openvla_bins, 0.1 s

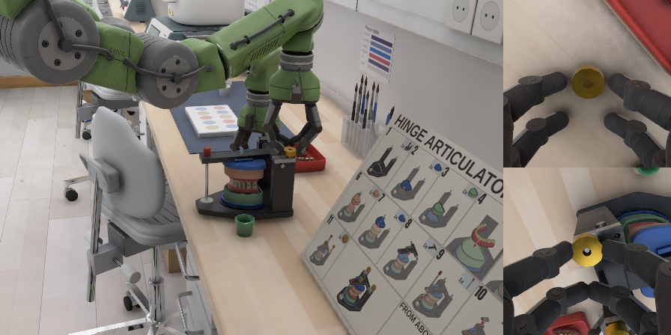R 73 -43 1090, -4 91 41, -100 -5 -1, 18, tips 18 -17 146, 18 18 146, -18 6 142, -18 -5 142. L 12 -5 1314, -4 91 41, 86 24 -45, 32, tips 19 24 147, 18 -24 147, -18 -23 147, -18 23 146. Base. Camera 1396, 4 -91 -41

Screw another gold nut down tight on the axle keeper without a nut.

131 129 127 127 167 146 8 128 128 128 128 128 128 128 128 128 128 128 128 128 128 128 128 128 128 65 128 128 128 128 128 128 128 128 128 128 128 128 128 128 128
